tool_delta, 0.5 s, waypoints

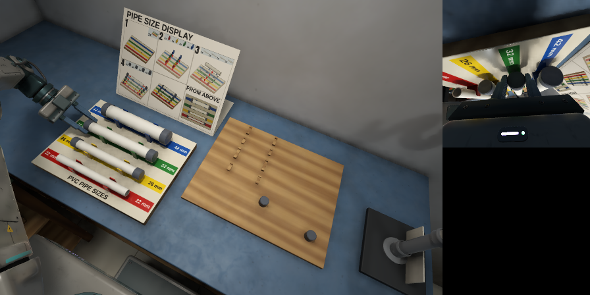R -370 634 479, 69 70 -21, 42 -15 89, 37. Base. Camera 1493, 8 83 55, 100 -9 0

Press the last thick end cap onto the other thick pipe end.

R492500508500500500463 B500500501
